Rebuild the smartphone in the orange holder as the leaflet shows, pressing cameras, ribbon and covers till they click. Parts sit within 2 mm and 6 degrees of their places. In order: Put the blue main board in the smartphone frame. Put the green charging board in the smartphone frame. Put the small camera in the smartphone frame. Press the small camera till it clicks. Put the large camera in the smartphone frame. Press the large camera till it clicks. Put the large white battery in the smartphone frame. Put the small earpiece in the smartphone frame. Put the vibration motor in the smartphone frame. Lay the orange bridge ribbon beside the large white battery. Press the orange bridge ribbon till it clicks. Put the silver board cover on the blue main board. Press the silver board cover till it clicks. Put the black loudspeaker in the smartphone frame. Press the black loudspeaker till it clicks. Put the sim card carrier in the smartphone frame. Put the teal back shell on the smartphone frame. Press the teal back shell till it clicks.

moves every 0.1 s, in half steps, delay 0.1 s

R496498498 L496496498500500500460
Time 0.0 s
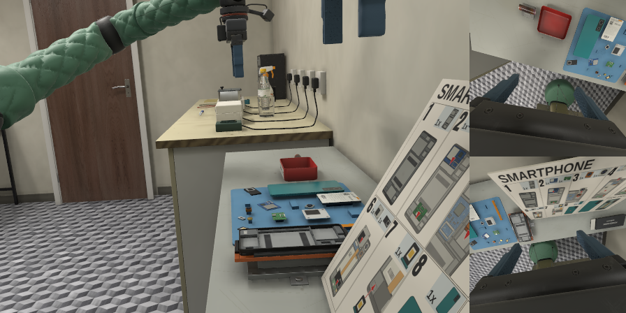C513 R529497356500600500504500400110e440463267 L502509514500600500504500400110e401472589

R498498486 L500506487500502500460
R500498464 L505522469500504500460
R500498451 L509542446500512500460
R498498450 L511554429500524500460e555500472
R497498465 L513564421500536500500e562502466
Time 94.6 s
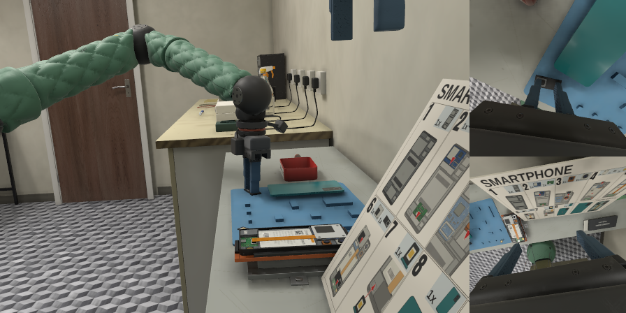C513 R529497346500600500504500400110e437466262 L506574483495600499533501406026e429481575

L498496499
L497496501500500500497
hold
L498498499500500500497
hold
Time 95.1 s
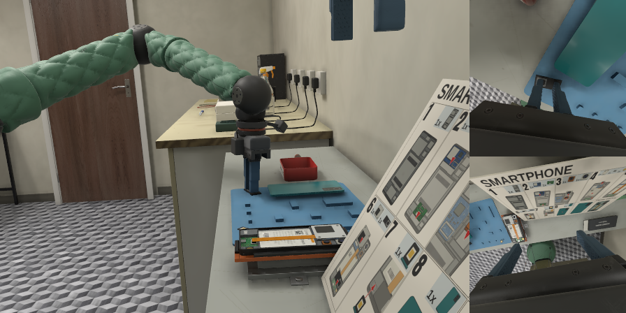C513 R529497346500600500504500400110e437466262 L506573483494600499533501406017e429481575

L498498499500500500497
hold
L497496501500500500497
hold
L499496502500500500497
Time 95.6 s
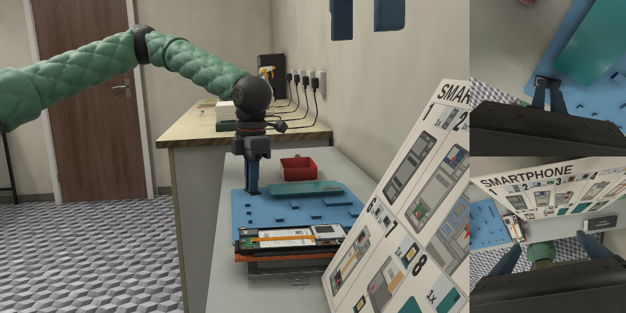C513 R529497346500600500504500400110e437466262 L506573483494600499533501406011e429481575

hold
L498498499500500500497
hold
hold
L498494499
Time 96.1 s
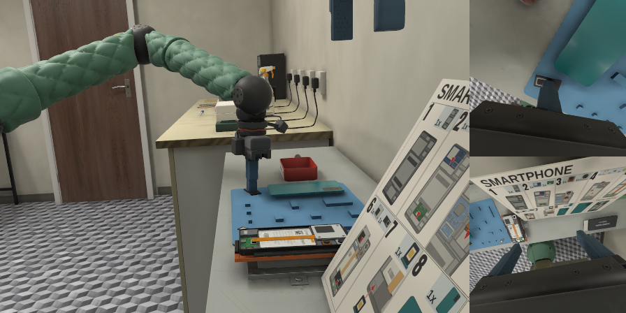C513 R529497346500600500504500400110e437466262 L506573483494600499533501406000e429481575

L497474496
L498454490e506482488
L497448467500504500500e520476474
L495452444500510500500e533474461
L496464433501520498500
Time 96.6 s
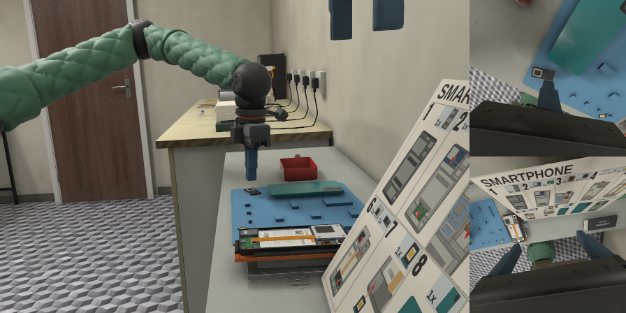C513 R528497346500600500504500400110e436466262 L506564476494600499530500405000e431476571

L496480437501532498500
L496490442500546500500
L495492444498556499500e543502459
L495492444498564499500e543504459
L496492446499568497500e542508461
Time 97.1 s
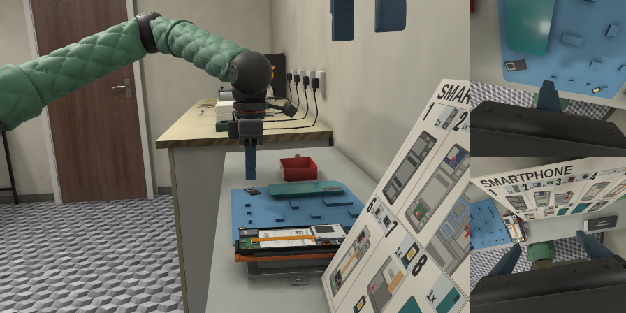C513 R529497346500600500504500400110e437466262 L505561460495600501486500401000e440474562

L496496451499570497500e540516464
L495496453498570499500e538514465
L496498455498570499500e535516466
L497498458498570499500e534516468
L496498460498572499500e533520470
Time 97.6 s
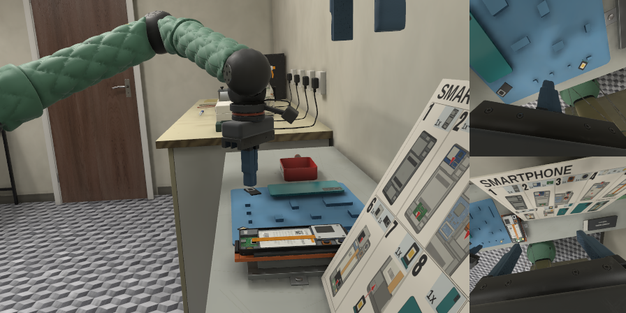C513 R529497346500600500504500400110e436466262 L504561447497600503428500431000e447476554

L496496460498570499500e531518471
L497500462498570499500e530520472
L497498462498570499500e530522472
L497496462498570499500e528520472
L497498462498570499500e528520472
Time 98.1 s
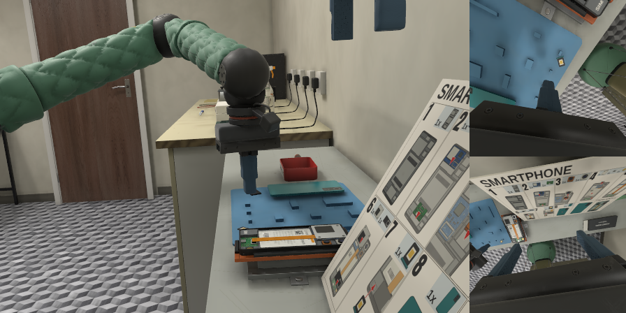C513 R529497346500600500504500400110e436466262 L504560436500600502400500490000e454479548

L498496461498570499500e528520472
L496496460498572499500e529522470
L496498460498572499500e528526472
L497498458498572499500e528522467
L497498458499570502500e530522463
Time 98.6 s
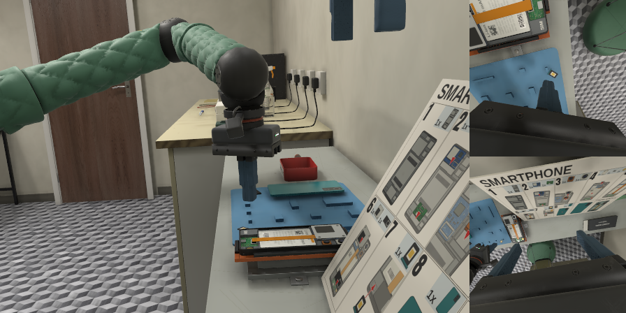C513 R529497346500600500504500400110e436466262 L504560425501600501416500554000e459482541

L496498455499572502500e531524462
L496498451498572499500e530524459
L496498451498570499500e529522456
L494498445499568502500e532524451
L495498444499560502500e532522446
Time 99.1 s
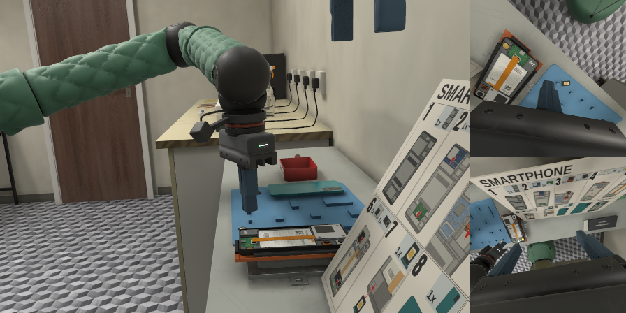C513 R529497346500600500504500400110e436466262 L503560411500600500467500594000e466486530

L496500442500552500500e531520444
L496500442498542499500e529518443
L494504445498528499500
L495506453500514500500
L497510465500506500500
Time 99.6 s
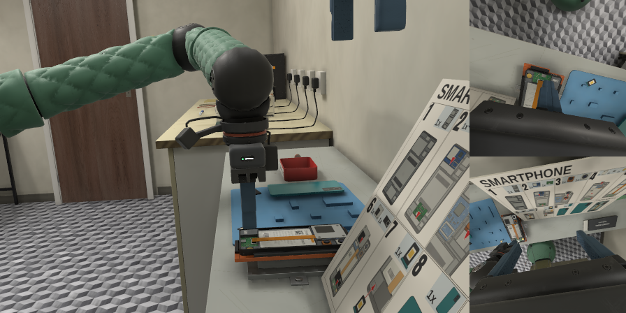C513 R529497346500600500504500400110e437466262 L502562395499600500500500600000e472488517

L498510481
L497506492
hold
hold
hold
hold
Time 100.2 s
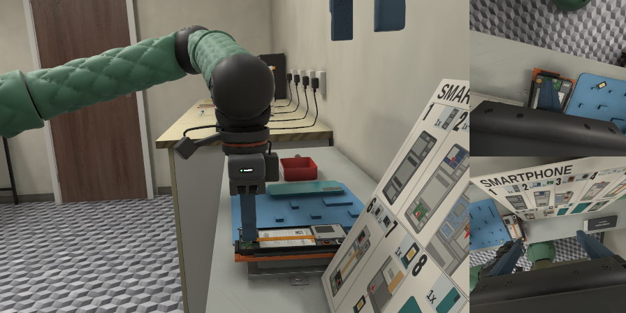C513 R529497346500600500504500400110e437466262 L502564392499600500501500600000e474490514

hold
L498498504
L497498505
hold
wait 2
L499486520500500500540
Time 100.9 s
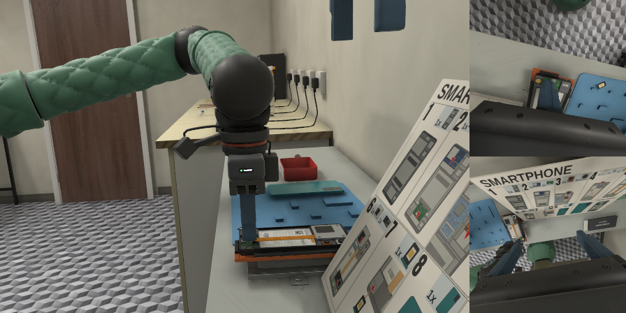C513 R529497346500600500504500400110e437466262 L502564393499600500500500600000e474490515

L501478543500500500540e488498532
L502480575498496499540e477498558
L500486597500494500540e470504577
L503490609500490500522e464508585
L502496611500488500500e460510583
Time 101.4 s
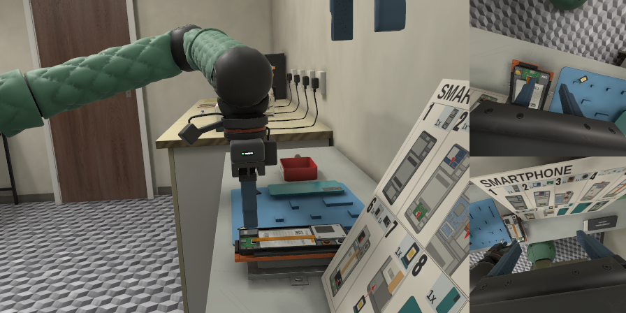C513 R529497346500600500504500400110e437466262 L503560410500600500497500600059e466488533

L503498609500486500500e458516584
L502498611500484500500e454516582
L503498609500482500500e452516577
L503498609502482501500e450514573
L503498609502484501500e450518569
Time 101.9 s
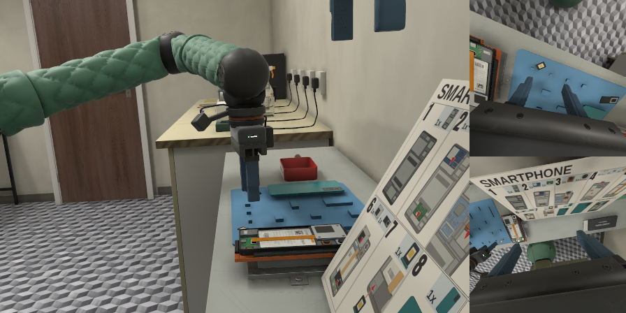C513 R529497346500600500504500400110e436466262 L504561439500600499482501598059e451490557

L503496609500484500500e446516567
L504498612501486498500e441516569
L502500606501488498500e446520558
L501506599502490501500e452524550
L502508589502494501500e459522542
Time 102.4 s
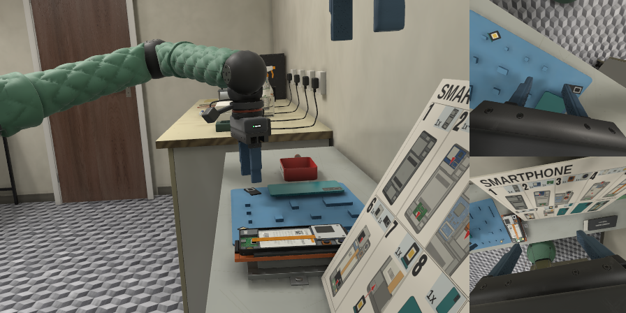C513 R529497346500600500504500400110e436466262 L506561469500600499470501595059e434494575

L501514572500496500500e469522529
L502516555e478518520
L499520533
L498518513
L499512502
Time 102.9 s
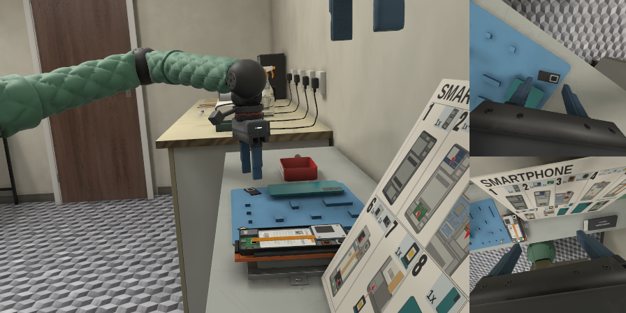C513 R529497346500600500504500400110e437466262 L506566484500600499467501595059e427498582

hold
hold
hold
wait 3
L497496496
hold
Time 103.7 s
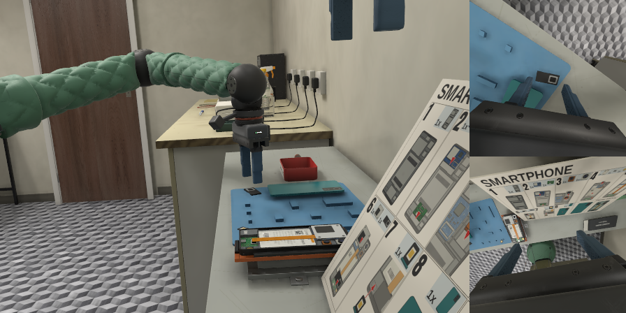C513 R529497346500600500504500400110e437466262 L506567484500600499467501595059e427498582

hold
hold
L497516501
L497532501
L498534499
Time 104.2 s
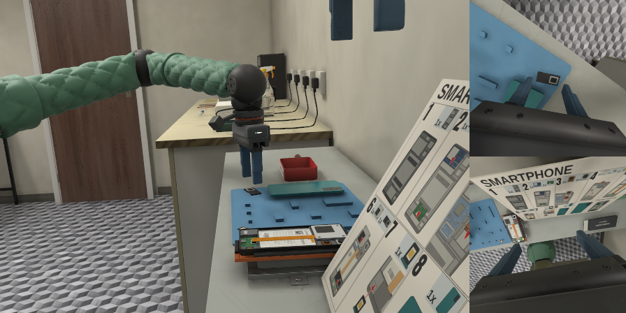C513 R529497346500600500504500400110e437466262 L506570483500600500467500595059e428500582

L498526499503498499500
L498512499
L498502499500500500500
hold
hold
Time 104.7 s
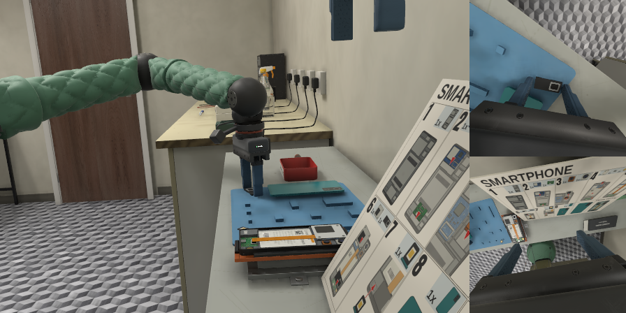C513 R529497346500600500504500400110e437466262 L506575483500600500467500594059e428502582

hold
hold
L497496501500500500497
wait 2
L498498499500500500497
hold
L498498499500500500497
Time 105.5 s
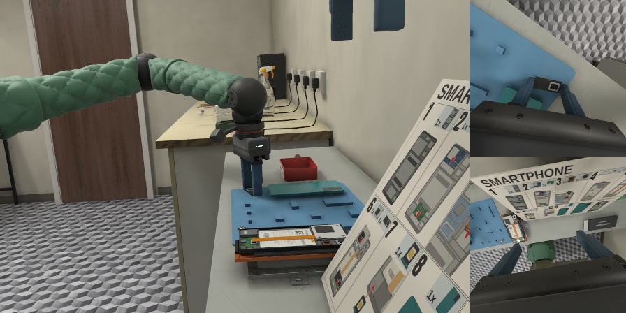C513 R529497346500600500504500400110e437466262 L506575483500600500467500594053e428502582

hold
L498498499501500498497
hold
L497498501500500500500
L496484498500500500497e509492491
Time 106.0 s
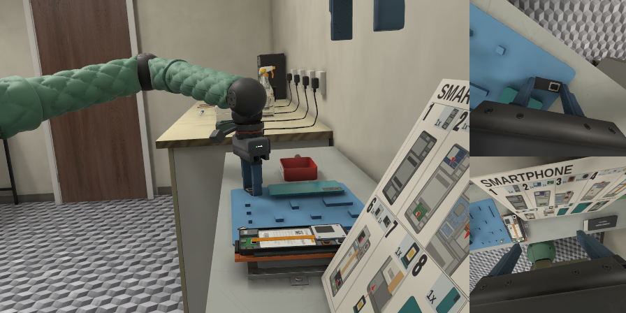C513 R529497346500600500504500400110e437466262 L506575483501600500467500594051e428502582

L498460495e510484489
L498444477500498500500e518478482
L497444449500494500500e534472468
L495454430500486500500
L494468428500474500500
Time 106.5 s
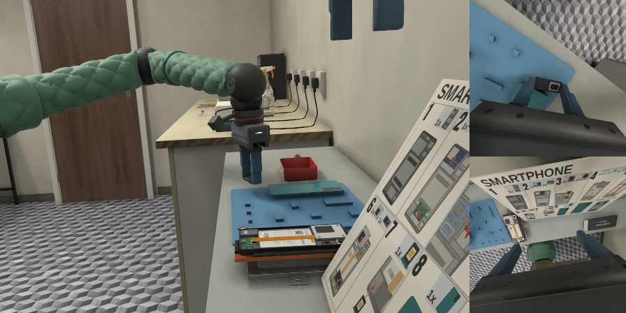C513 R529497346500600500504500400110e436466262 L506564476501600500464500593051e433495576

L494484432500460500500
L495488430500446500500e550482449
L495490430500438500500e549480448
L495494435500432500500e543480450
L495496439498428499500e541486451
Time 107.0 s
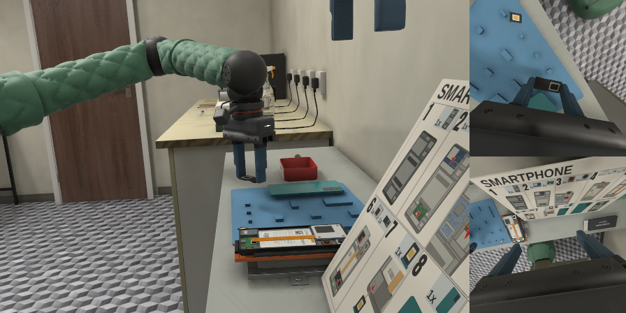C513 R529497346500600500504500400110e437466262 L505560457500600501426500567051e444489565

L496496442498426499500e540490453
L496498446500426500500e538488452
L495498448499426502500e536488451
L496496446498426499500e533488452
L495496448498426499500e532486451
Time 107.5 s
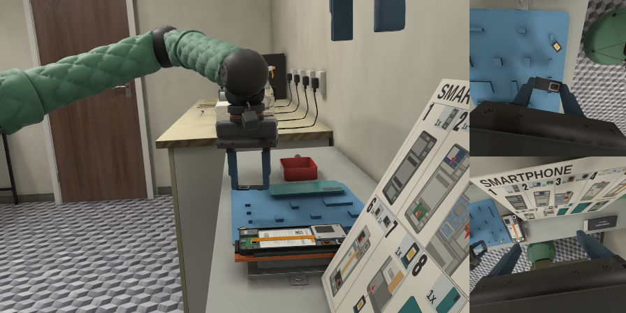C513 R529497346500600500504500400110e436466262 L504560441500600500400500505051e452483553

L495498448500424500500e531484448
L497496449500426500500e531486448
L495498448498426499500e529486447
L495496448498426499500e527484446
L494498445500426500500e529486443
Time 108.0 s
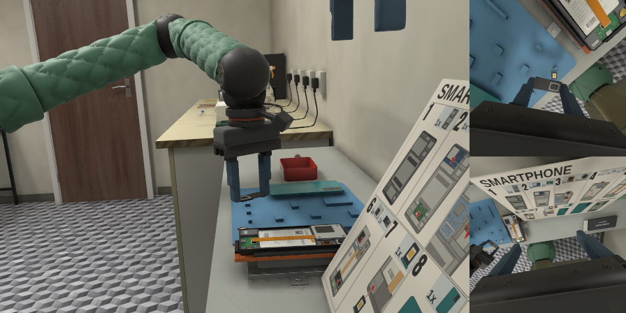C513 R529497346500600500504500400110e436466262 L504560427500600500420500439051e458477540

L496496442500426500500e529486438
L496498437498428499500e529486434
L495498435498432499500e527486429
L493498434500442500500e527488429
L494500432500450500500e528492427
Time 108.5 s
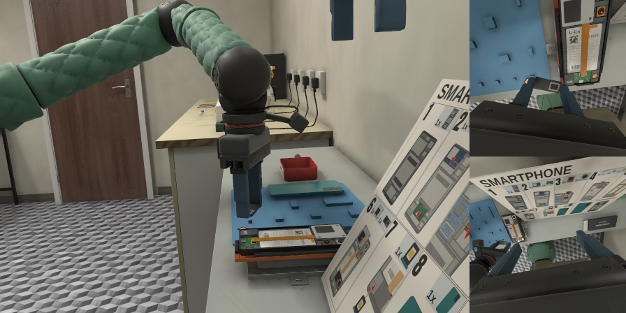C513 R529497346500600500504500400110e437466262 L503561409500600500474500403051e464470523

L496502437498464499500e525500432
L494504441498478499500
L495508453498488499500
L497510471
L497510487
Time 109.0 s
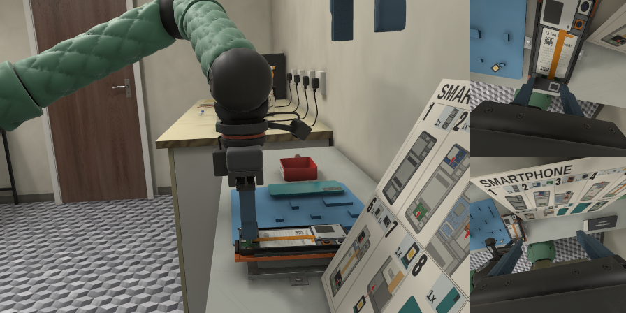C513 R529497346500600500504500400110e437466262 L502563394500600500499500400051e468469510

hold
L498498499500500500500
hold
hold
L496500503
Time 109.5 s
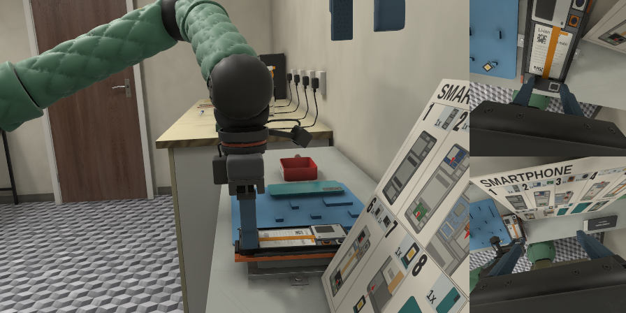C513 R529497346500600500504500400110e437466262 L502564392500600500499500400051e468470509

L496502503
hold
L499498502
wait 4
L498498504
L497498505
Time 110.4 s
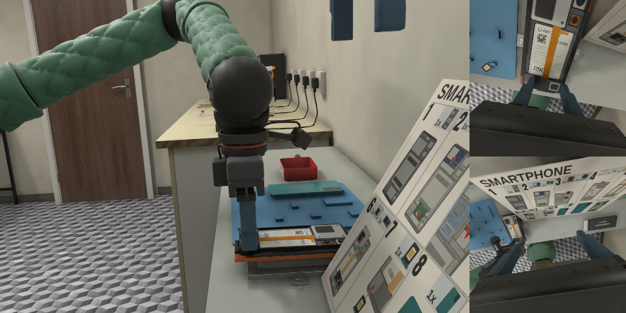C513 R529497346500600500504500400110e437466262 L502565393500600500499500400051e469470509

hold
hold
hold
L497496501
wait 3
L497498501500500500507
hold
